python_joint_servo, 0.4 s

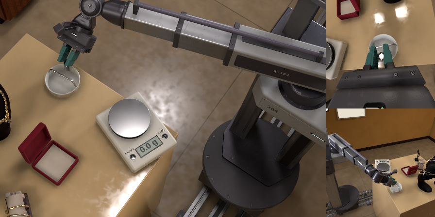R joints 71 135 135 50 -77 101, 405 -631 106, 78 2 -63, 3 -100 0, 16. Torso joints 701. Camera 963 -27 1527, -38 -18 -91, -56 82 7
arm.servo_j([1.248, 0.135, 0.135, 0.873, -1.342, 1.759])
arm.gripper.move(0.016)
torso.move(0.701)

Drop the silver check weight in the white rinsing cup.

arm.servo_j([1.247, 0.135, 0.135, 0.866, -1.342, 1.762])
arm.gripper.move(0.000)
torso.move(0.653)
